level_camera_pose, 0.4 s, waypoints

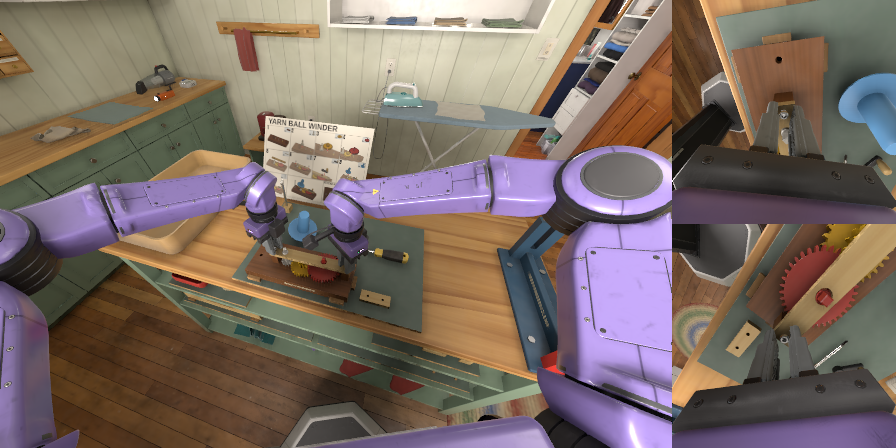R 28 491 330, 2 100 -2, -56 2 83, 17. L -172 491 389, -1 100 0, 56 1 83, 17. Base. Head -6 46. Camera 593, 0 72 70, 100 0 0
R507623333502600498444502583017 L457623347499600500556501583017 B500500500 E500500

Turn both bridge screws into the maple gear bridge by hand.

R507623333503600500400503495017 L457623347500600499455501589017
